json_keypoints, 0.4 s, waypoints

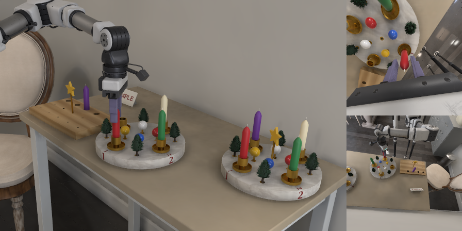R 538 -291 134, 0 -1 -100, -86 -50 0, 34. Base. Camera -251 -1058 575, 76 54 -37, 59 -80 5
{"arm": {"points": [537.6, -290.7, 253.5, 560.9, -277.9, 133.5, 514.4, -305.0, 133.6]}, "base": [0.0, 0.0, 0.000]}

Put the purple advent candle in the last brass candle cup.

{"arm": {"points": [541.9, -282.9, 314.9, 565.2, -270.1, 194.8, 518.7, -297.2, 195.0]}}
